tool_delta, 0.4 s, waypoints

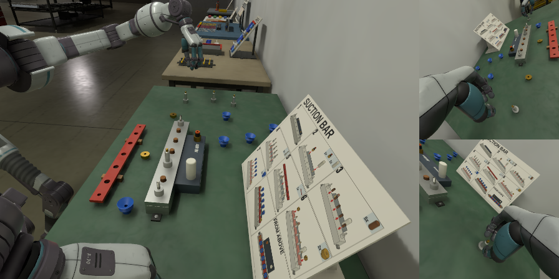R -110 427 172, 0 100 0, 96 1 29, 22, tips 21 37 153, 34 80 154, 9 79 154. L -69 312 1131, 0 100 1, -66 -1 75, 19, tips 22 -38 153, 34 -78 155, 9 -78 155. Base. Camera 497, 3 54 84, 100 -5 0

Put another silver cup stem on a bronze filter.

R500504525500500500488t500506500i500494500m500492500 L500499500500500500499t500500500i500500500m500499500 B500500500
